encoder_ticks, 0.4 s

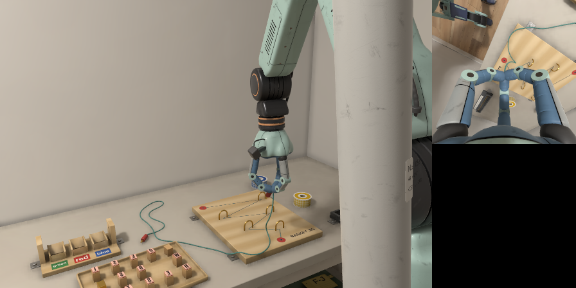R joints 26 17 123 4 40 -13, 320 -169 164, -9 3 -100, 95 -28 -10, 0, tips 0 -5 135, 7 4 135, -6 4 136. Torso joints 285. Base. Camera -174 483 548, 69 -65 -31, -69 -72 -2
2348,2239,3446,2091,2498,1903,0,0,-5,135,7,4,135,-6,4,136,285,0,0,2048

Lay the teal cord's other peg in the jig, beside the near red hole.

2407,2357,3429,2095,2395,1828,0,0,3,129,-5,-2,126,5,-3,127,285,0,0,2048
